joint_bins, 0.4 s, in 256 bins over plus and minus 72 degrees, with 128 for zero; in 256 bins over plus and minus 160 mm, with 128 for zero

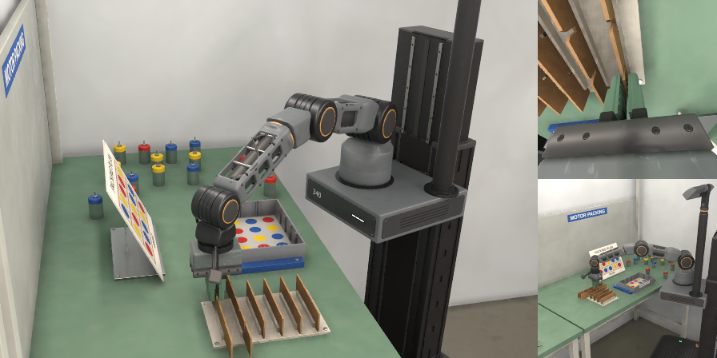R joints -22 69 44 0 67 -50, 647 232 47, 1 0 -100, 95 -32 1, 7. Torso joints 487. Base. Camera 1177 1202 770, -51 -76 -40, -84 54 3

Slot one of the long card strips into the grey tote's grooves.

128 127 128 128 129 128 0 128 128 128 128
